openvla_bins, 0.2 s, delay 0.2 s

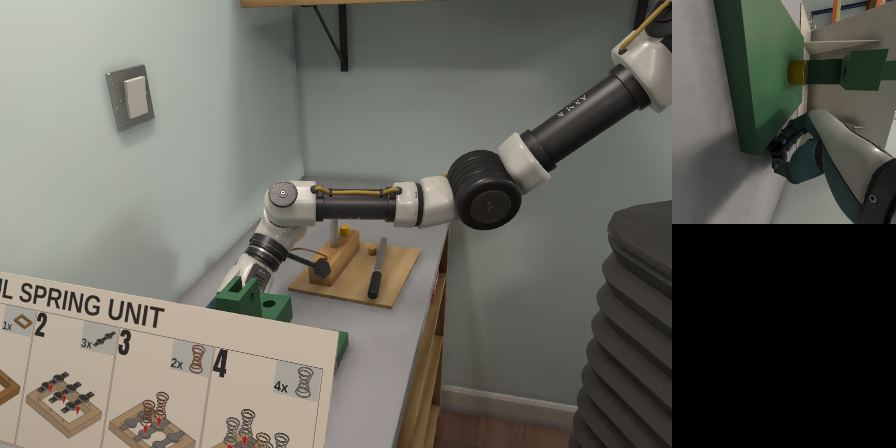R -187 182 812, -67 71 22, 14 41 -90, 19, tips 15 29 124, 24 64 125, 6 62 125, -10 40 61, -21 40 55. Base. Camera 518, -4 -91 -42

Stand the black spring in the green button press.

128 121 125 128 128 128 11 128 128 128 128 128 128 128 128 128 128 129 127 128 128 128 128 128 128
